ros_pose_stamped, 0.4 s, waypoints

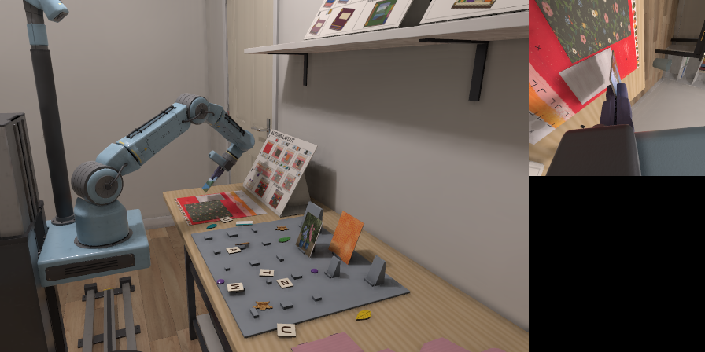R 494 309 97, -67 -1 -74, -74 0 67, 1. Base. Camera 114 -1167 541, 37 89 -28, 93 -38 0
pose: {position: {x: 0.4945, y: 0.3091, z: 0.0968}, orientation: {x: 0.662, y: -0.659, z: -0.249, w: 0.257}}
gripper: {position: 0.0007}
base: {forward: 0.0000, left: 0.0000, turn_left: 0.000}

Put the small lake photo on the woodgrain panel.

pose: {position: {x: 0.4921, y: 0.3234, z: 0.0900}, orientation: {x: 0.662, y: -0.659, z: -0.249, w: 0.255}}
gripper: {position: 0.0001}
base: {forward: 0.0000, left: 0.0004, turn_left: 0.000}
